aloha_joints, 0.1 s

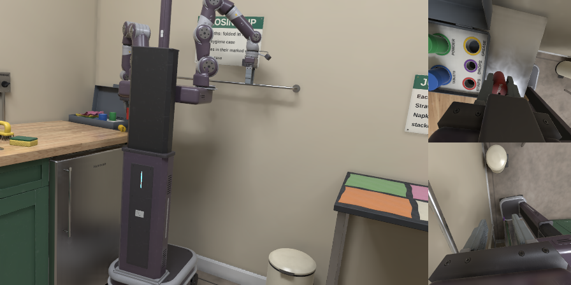R joints 61 -12 12 130 0 50 -151, 173 -387 1273, 0 0 -100, -100 -1 0, 54. L joints 50 16 52 105 91 10 -147, 278 387 1023, 20 -3 -98, -12 -99 1, 29. Torso joints 906. Base. Camera -1624 -807 1270, 94 30 -18, 32 -94 9
[0.865, 0.280, 0.914, 1.840, 1.587, 0.171, -2.558, 0.31, 1.059, -0.215, 0.203, 2.277, 0.006, 0.878, -2.643, 0.57, 0.906, 0.000, 0.000, 0.000]

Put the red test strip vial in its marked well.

[0.938, 0.352, 0.827, 1.852, 1.504, 0.174, -2.548, 0.26, 1.059, -0.216, 0.203, 2.278, 0.006, 0.877, -2.642, 0.57, 0.906, 0.000, 0.000, 0.000]
